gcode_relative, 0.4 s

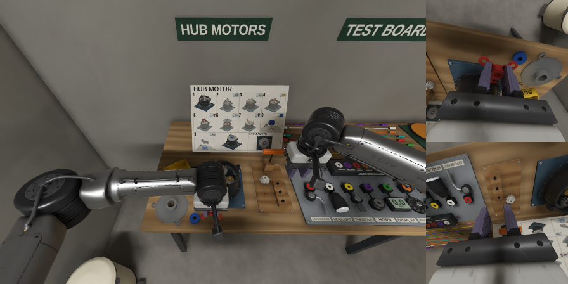R 533 -252 183, 0 0 -100, 1 100 0, 28. L 459 6 77, 0 0 -100, 1 100 0, 23. Base. Head 0 46. Camera 241 0 610, 70 0 -72, 0 -100 0

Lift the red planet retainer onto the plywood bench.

T2 G91 G1 X-5.0 Y1.5 Z-49.5 A0.0 B0.0 C0.0 S0.1
